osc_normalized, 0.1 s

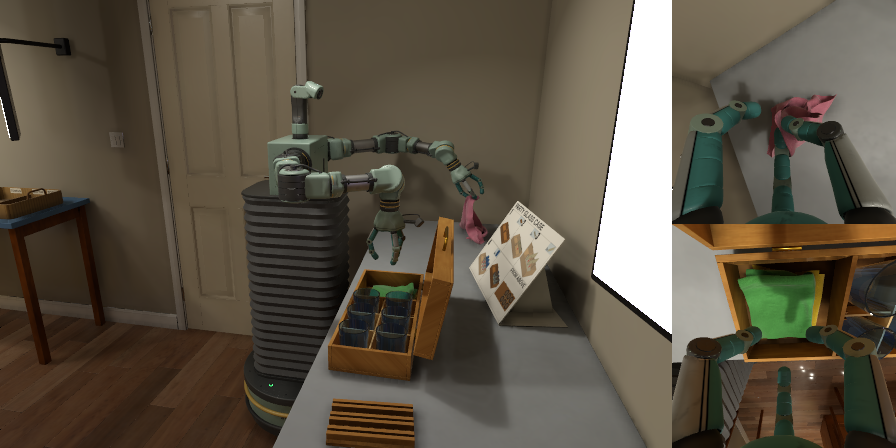R 437 -453 159, 1 0 -100, -56 -83 0, 59, tips 0 -37 147, 32 18 147, -34 20 147. L 732 266 189, 58 -6 -81, -2 -100 7, 20, tips 0 5 144, 33 -19 147, -8 -8 145. Base. Camera 572 -1774 670, -21 93 -29, 98 22 -1

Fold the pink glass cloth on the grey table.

[0.012, 0.096, 0.023, 0.000, 0.000, -0.087, 0.16, 0.000, 0.000, 0.000, 0.000, 0.000, 0.000, 0.000, 0.000, 0.000, -0.013, -0.012, 0.103, -0.027, -0.025, 0.006, 0.93, 0.000, 0.000, 0.000, 0.000, 0.000, 0.000, 0.000, 0.000, 0.000, 0.000, 0.000, 0.000]
